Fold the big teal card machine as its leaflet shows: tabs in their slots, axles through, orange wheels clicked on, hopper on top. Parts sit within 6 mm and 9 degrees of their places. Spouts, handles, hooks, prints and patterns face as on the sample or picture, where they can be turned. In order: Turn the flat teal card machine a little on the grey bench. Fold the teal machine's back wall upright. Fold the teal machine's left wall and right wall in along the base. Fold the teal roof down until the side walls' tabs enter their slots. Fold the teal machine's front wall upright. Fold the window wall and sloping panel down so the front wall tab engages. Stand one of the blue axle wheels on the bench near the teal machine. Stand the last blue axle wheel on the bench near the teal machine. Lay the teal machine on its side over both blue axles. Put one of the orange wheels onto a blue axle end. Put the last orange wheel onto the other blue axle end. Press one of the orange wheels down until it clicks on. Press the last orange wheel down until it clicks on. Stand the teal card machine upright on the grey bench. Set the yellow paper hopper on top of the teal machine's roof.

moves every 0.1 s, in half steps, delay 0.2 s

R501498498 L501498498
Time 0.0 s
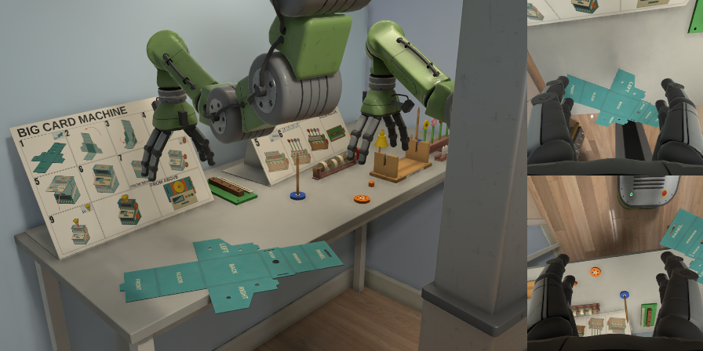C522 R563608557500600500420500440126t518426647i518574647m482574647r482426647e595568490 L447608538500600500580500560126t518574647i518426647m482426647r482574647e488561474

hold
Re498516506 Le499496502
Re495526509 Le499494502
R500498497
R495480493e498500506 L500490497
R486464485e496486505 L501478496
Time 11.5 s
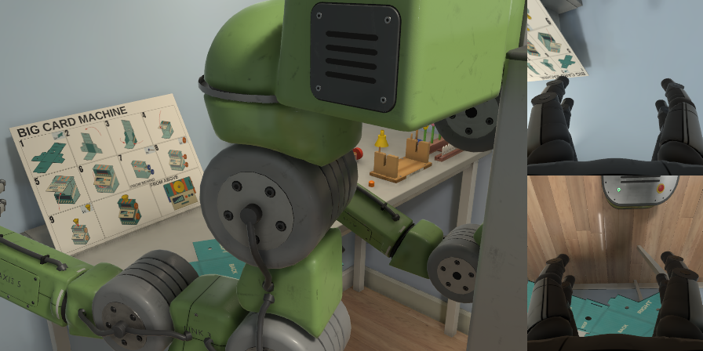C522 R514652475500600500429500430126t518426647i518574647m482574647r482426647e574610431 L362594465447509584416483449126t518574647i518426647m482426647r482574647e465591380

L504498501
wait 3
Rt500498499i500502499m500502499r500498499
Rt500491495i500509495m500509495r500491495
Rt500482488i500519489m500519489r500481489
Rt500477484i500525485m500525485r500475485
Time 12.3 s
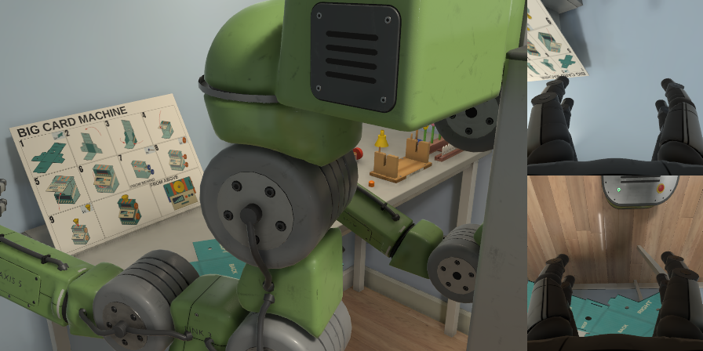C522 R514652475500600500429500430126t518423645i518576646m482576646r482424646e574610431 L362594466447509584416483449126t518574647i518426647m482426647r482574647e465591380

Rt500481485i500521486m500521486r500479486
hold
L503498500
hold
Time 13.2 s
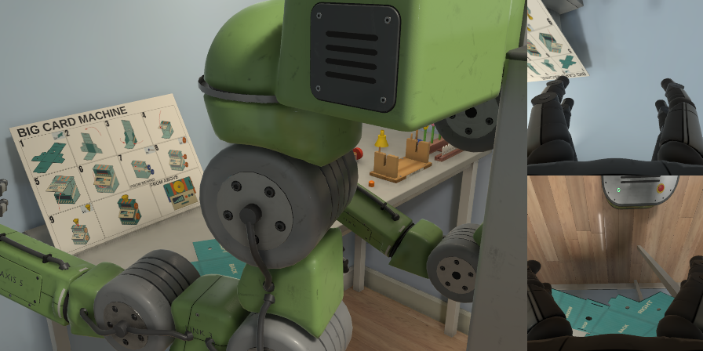C522 R515652477501600499427500432126t518401629i518599631m482599631r482401631e572610432 L366595468448512585415483450125t518571647i518430647m482430647r482570647e468591380

R511484560500524494500t500512509i500491506m500491506r500510507e483490517 L589530553475510492500t500494500i500511500m500511500r500489500e532510512
R511486560500526494500t500513508i500489507m500489507r500513508e486498517 L589532553475510492500t500495500i500511500m500511500r500489500e528512514
R511484560498526493500t500512507i500487508m500487508r500513508e483500520 L587532552475510492500t500495500i500511500m500511500r500489500e522508517
R511484560498526493500t500510503i500487506m500487506r500513505 L586530553477512490500t500493500i500511500m500511500r500489500e517504520
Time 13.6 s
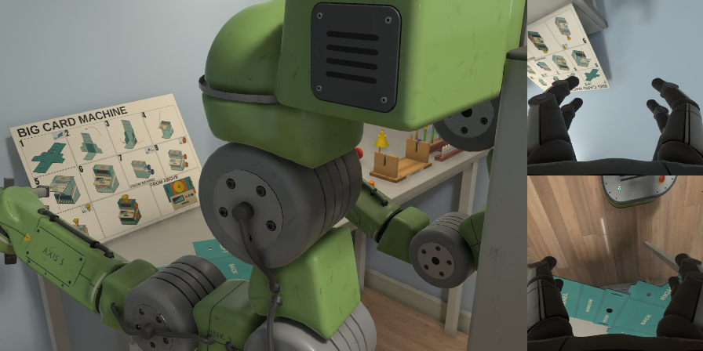C522 R517649489504600498417502445126t518417642i518586639m482586639r482415640e566607438 L383602479454529584411480458099t518559647i518444647m482444647r482556647e475595382

R514488551494524498500t500507502i500488504m500488504r500512503e482490527 L588530555477512490500t500492500i500511500m500511500r500489500e514498523
R518494540492524503500t500506500i500489501m500489501r500511501e493498518 L588530555477512490500t500492500i500511500m500511500r500489500e513492527
R520500525489522506500t500503500i500489500m500489500r500512500 L588530555477512490500t500492500i500505500m500505500r500495500e509496532
R522504514487518509500t500503500i500489500m500489500r500506500e500496513 L589530553477512490500t500491500i500505500m500505500r500495500e505496536
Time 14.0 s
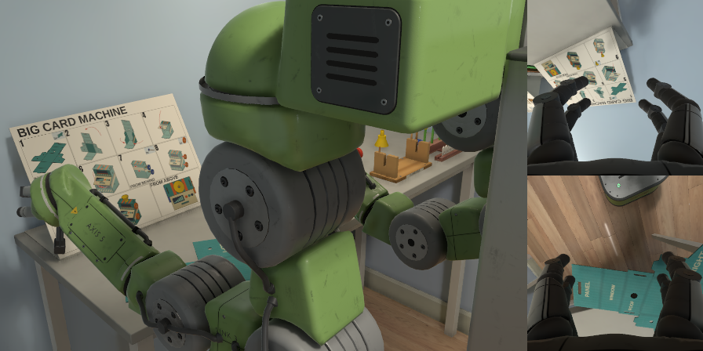C522 R520647501505600493408502461126t518429647i518571647m482571647r482431647e562604446 L402610490463546580407479469077t518550647i518457647m482457647r482543647e479595386

R522506506484516513500t500506500i500495500m500495500r500505500 L588528555477512490500t500491500i500504500m500504500r500496500
R524510500483516514500t500510500i500496500m500496500r500503500 L586530553475512489500t500496500i500501500m500501500r500499500
R523510498484516515500t500507502i500486502m500486502r500515502 L588528555475512489500t500492499i500516497m500516497r500484497
R523510498485514514500t500499500i500498500m500498500r500502500 L588530555477514490500t500498500i500501500m500501500r500499500
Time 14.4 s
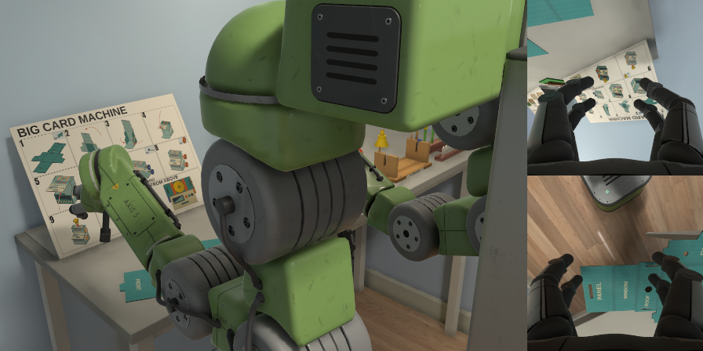C522 R524648503496598482404492475109t518435647i518560647m482560647r482440647e564603449 L421617502473562574404481480061t518540647i518463647m482463647r482537647e481592394

R523510498485514514500t500501500 L588528555478514489500t500493499i500508499m500508499r500492499
R524510497484516515500t500508500i500491500m500491500r500509500 L588528555478512489500t500500501i500494501m500494501r500506501
R523510498484516515500t500522501i500471499m500471499r500529499 L588526555478512489500t500501500
R523510498483514514500t500500499i500503499m500503499r500497499 L589526553478514489500t500502500
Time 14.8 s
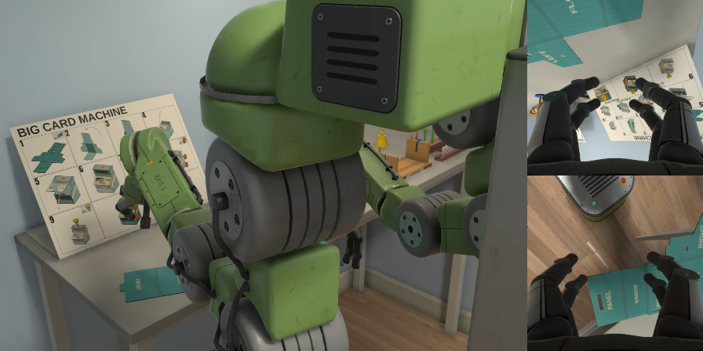C522 R528650503483595472403479487100t518440647i518556647m482556647r482444647e567603449 L440624513484576563401486492049t518534646i518470646m482470646r482530646e483587406

R523510498484514513500i500513499m500513499r500487499 L586528553478514489500r500503500e508478573
R521510497487514512500e506500505 L585534552479514490500e508486576
R517508496488510511500t500496499e509476505 L576542547481514489500i500499500m500499500e508490573
R513504498491508508500 L565542541484512488500e506482569
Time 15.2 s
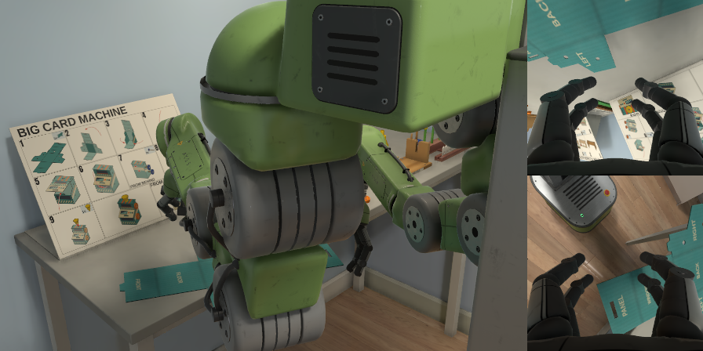C522 R533653503470588464405468502093t518444647i518553647m482553647r482447647e569602450 L459631525496586550400493503055t518536647i518465647m482465647r482535647e485582422

R510504498493506505500 L544542525490508494500
R508504497496504505500 L525538511495504496500
L509520502
R501498496500502500500
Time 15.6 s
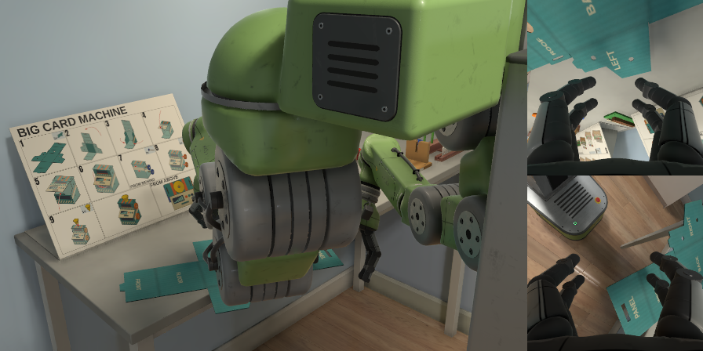C522 R535654503462584460408463509100t518442646i518558647m482558647r482442647e570599451 L472641533504591541401500511055t518536647i518465647m482465647r482536647e487579432

hold
hold
hold
hold
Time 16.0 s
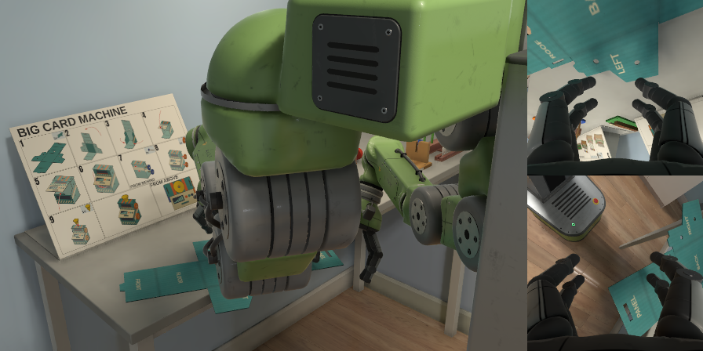C522 R535654503461583461408462510100t518442646i518558647m482558647r482442647e570600451 L472643533505591541401501511055t518536647i518465647m482465647r482536647e487580432

hold
hold
hold
L497498495
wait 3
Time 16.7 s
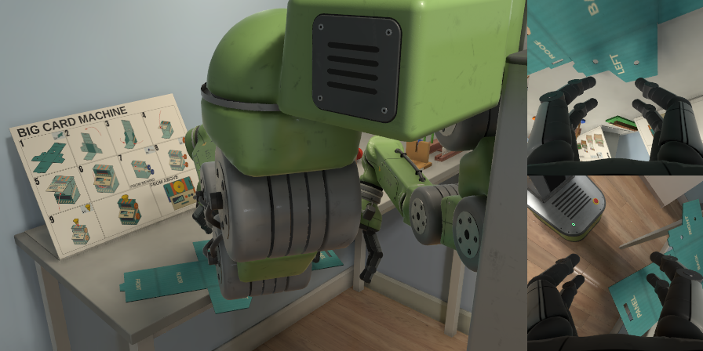C522 R535654503461583460408462510100t518442646i518558647m482558647r482442647e570600451 L472643533505591541401501511055t518536647i518465647m482465647r482536647e486580432

L500520494499500502500
L498542493
L500544494
L498530496502500501500
